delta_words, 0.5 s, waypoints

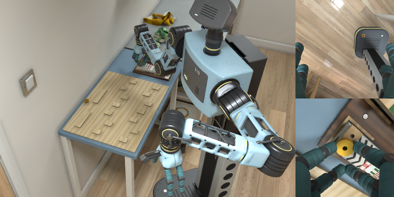R -20 1226 1682, 0 100 -2, 94 0 33, 18, tips 18 -17 131, 19 18 131, -19 6 127, -19 -5 127. L 77 892 633, 0 100 0, -35 0 94, 112, tips 19 66 131, 19 -66 131, -19 -66 131, -19 66 131. Base. Camera 1288, 1 67 74, 100 -2 0

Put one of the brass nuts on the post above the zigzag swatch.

R left 10 down 1 near 1 cw 32 tipright 1 open 10t500494500i500506500m500506500r500494500 L away 1 B500500500
